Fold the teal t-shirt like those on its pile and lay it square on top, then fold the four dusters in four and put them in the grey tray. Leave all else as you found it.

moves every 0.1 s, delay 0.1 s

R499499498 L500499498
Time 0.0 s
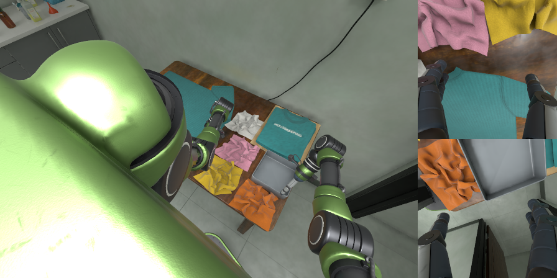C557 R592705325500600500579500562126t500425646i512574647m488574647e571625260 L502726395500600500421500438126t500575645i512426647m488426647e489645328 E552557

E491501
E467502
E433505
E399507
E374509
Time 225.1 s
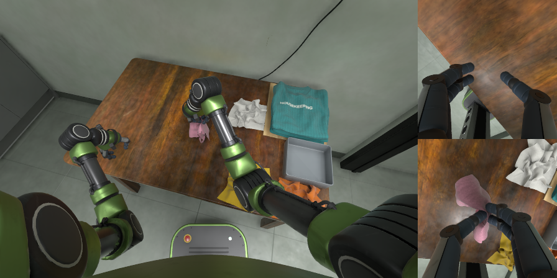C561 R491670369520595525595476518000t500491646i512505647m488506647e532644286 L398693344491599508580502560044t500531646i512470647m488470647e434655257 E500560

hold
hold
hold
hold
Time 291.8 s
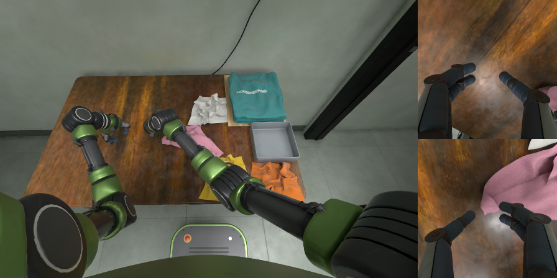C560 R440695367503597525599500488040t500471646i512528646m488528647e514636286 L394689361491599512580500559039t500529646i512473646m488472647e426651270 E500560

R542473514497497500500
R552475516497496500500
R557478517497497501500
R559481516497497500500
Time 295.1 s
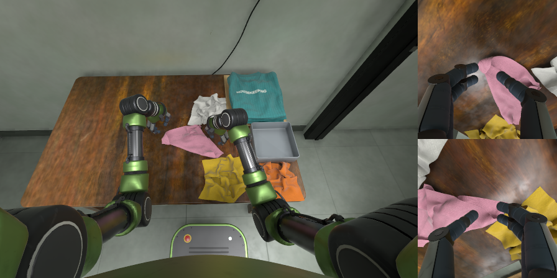C560 R505695358503600503581500441031t500476646i512524647m488523647e544653265 L444687373494600506572501569030t500524646i512477647m488477647e439651274 E500560

R500518483496512501500 L554512509498496498500
R501514486497510501500 L554514510498496498500
R500509491 L553516509497496498500
L551518509497496497500
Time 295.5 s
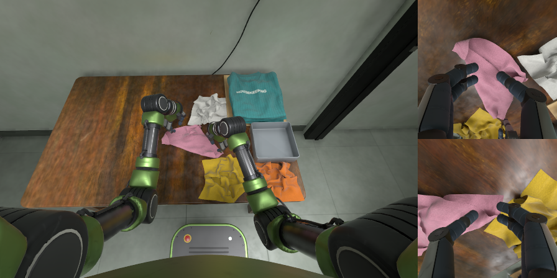C560 R505700354502600499574498432031t500476646i512524647m488523647e545654261 L461691377495600502569502572030t500524646i512477647m488477647e444649278 E500560

L546517507497496497500
L541516506
L533514504499497498500
L526511503499498499500
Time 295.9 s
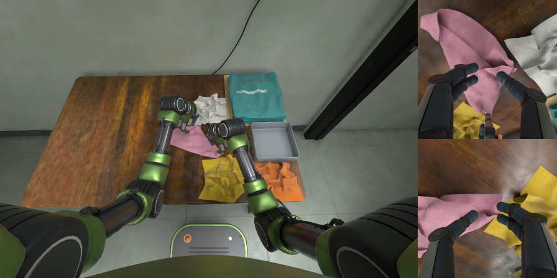C560 R505700353502600499573498432031t500476646i512524647m488523647e545654261 L474697379498600499567502575030t500524646i512477647m488477647e448647281 E500560

L517507501499498499500
L509503501
hold
hold
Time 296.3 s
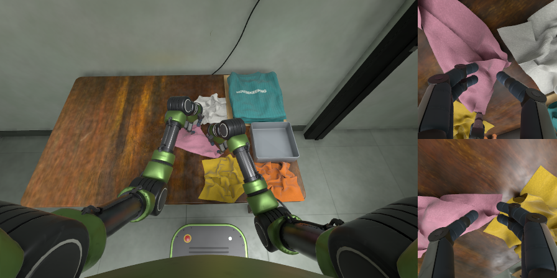C560 R505700353502600499573498432031t500476646i512524647m488523647e545654261 L479699380498600498565503576030t500524646i512477647m488477647e449647283 E500560

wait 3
L499499499
hold
hold
R500503500500501500500 L502501499500496500500
R501507500500503500500 L504504498500492500500
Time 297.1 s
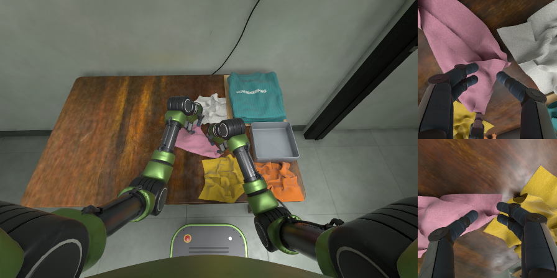C560 R505700353502600499573498432031t500476646i512524647m488523647e545654261 L479699380498600498565502576030t500524646i512477647m488477647e449647283 E500560

R502513501500504500500 L506509497500488500500
R503516501500504500500 L507513497500486500500
R503519501500503500500 L506518497501488500500
R502520500 L505521498501492500500
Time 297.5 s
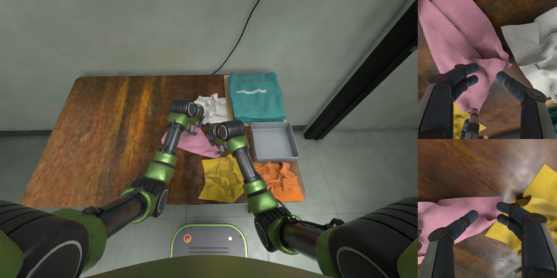C560 R505705354502600498570498429031t500476646i512524647m488523647e545654261 L481703379499600498554502584030t500524646i512477647m488477647e450647282 E500560

R501518499 L502523498
R500515499 L501521499500498500500
L500515499
hold
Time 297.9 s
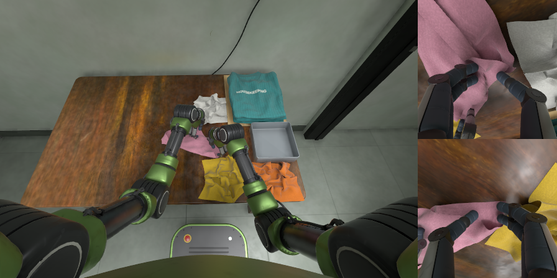C560 R506710354502600498570498428031t500476646i512524647m488523647e545654260 L481709379499600498551502586030t500524646i512477647m488478646e451647281 E500560

hold
hold
hold
R499501500t500502501i500496500m500496500 L500500500t500497500i500504500m500503500
R498501501t500504501i500494500m500494500 L501499502t500495500i500506500m500504500
